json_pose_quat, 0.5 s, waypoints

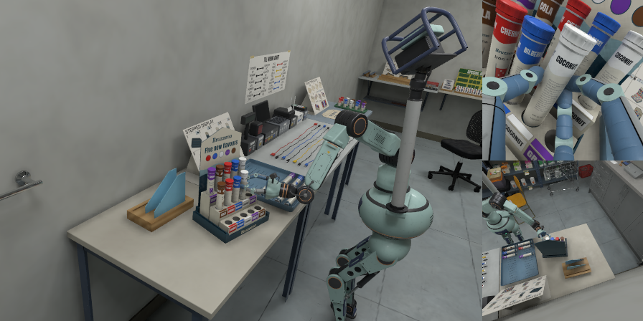R 482 543 162, 95 31 0, 31 -95 -5, 18, tips 0 -31 148, 8 6 146, -6 7 146. Base. Camera -80 1707 853, 41 -81 -41, -86 -49 11
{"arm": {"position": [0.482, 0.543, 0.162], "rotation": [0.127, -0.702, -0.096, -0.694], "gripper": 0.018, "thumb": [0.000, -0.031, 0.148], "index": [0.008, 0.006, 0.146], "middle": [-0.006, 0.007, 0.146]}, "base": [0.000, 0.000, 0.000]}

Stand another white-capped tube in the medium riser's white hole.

{"arm": {"position": [0.482, 0.542, 0.149], "gripper": 0.003, "thumb": [0.000, -0.003, 0.136], "index": [0.005, -0.010, 0.141], "middle": [-0.003, -0.010, 0.140]}}
